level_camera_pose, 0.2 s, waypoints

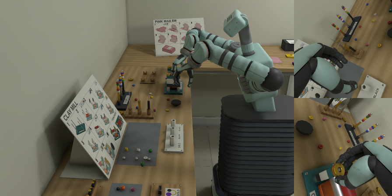R 169 661 1714, 0 100 0, -89 0 -46, 17, tips 6 25 103, 21 55 105, 5 54 104. L 153 555 1312, 0 100 0, 86 0 -52, 40, tips 12 -13 104, 20 -66 105, 5 -66 105. Base. Camera 783, -1 43 90, 100 2 0
R542665679500600500411500454017t500500500i500500500m500500500 L538639578500600500586500448040t500500500i500500500m500500500 B500500500

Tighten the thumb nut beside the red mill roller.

R542665678500600500407500463001t515527489i497486495m499491496
